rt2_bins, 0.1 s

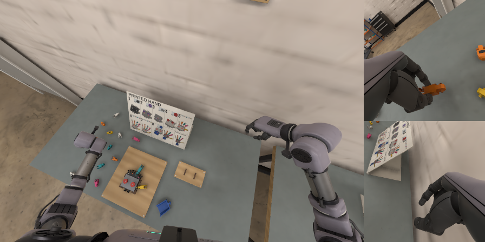R 420 -302 299, 0 0 -100, 71 70 0, 13, tips 15 27 124, 22 66 125, 5 44 74, -11 40 66, -27 38 59. L 341 612 49, 0 0 -100, -9 -100 0, 4, tips 14 -32 124, 22 -59 125, 5 -43 69, -11 -40 61, -27 -38 56. Base. Camera 218 6 843, 39 4 -92, 11 -99 0

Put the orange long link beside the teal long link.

0 128 128 128 128 128 128 219 128 128 128 128 128 128 128 128 128 128 128 128 128 128 128 123 115 131 125 128 96 255 128 128 128 128 128 128 128 128 127 128 128 127 128 128 127 128 128 128
